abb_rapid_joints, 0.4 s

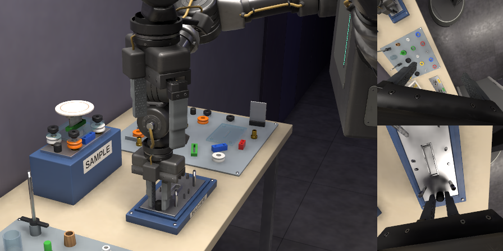R joints 80 -4 -113 76 -66 -4 96, 494 -1 41, 0 0 -100, -96 27 0, 23. L joints 147 47 -133 123 -73 31 -166, 420 360 399, 0 0 -100, -61 79 0, 110. Torso joints 898. Camera 267 1093 728, 13 -90 -41, -99 -15 1
T_ROB_R: MoveAbsJ [80.4,-3.6,-112.9,75.6,-66.0,-4.1,96.2], vmax, fine, tool0;
T_ROB_R: g_MoveTo 23.2;
T_ROB_L: MoveAbsJ [146.8,47.5,-132.7,123.0,-73.5,31.4,-166.1], vmax, fine, tool0;
T_ROB_L: g_MoveTo 110.0;
Set_torso [897.6];

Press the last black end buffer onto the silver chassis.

T_ROB_R: MoveAbsJ [81.1,-3.4,-112.3,76.7,-66.8,-3.9,96.9], vmax, fine, tool0;
T_ROB_R: g_MoveTo 32.9;
T_ROB_L: MoveAbsJ [146.8,47.4,-132.7,123.0,-73.5,31.3,-166.1], vmax, fine, tool0;
